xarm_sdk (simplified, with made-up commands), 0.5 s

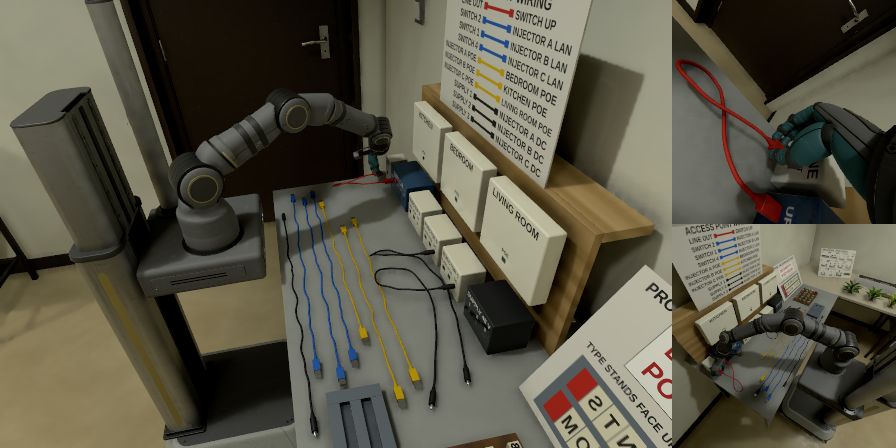R 554 323 792, 12 0 -99, 4 100 0, 10, tips 12 27 104, 20 49 105, 5 50 105. Base. Camera 257 -866 1455, 10 81 -58, 98 -17 -7
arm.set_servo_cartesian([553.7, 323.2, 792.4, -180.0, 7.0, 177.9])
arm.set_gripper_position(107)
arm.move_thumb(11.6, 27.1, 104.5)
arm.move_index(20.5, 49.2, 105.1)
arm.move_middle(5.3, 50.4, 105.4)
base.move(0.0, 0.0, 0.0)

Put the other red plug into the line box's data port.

arm.set_servo_cartesian([561.9, 323.1, 792.6, -180.0, 7.1, 178.0])
arm.set_gripper_position(0)
arm.move_thumb(12.9, 36.2, 102.5)
arm.move_index(19.3, 45.2, 104.1)
arm.move_middle(5.0, 46.3, 103.4)
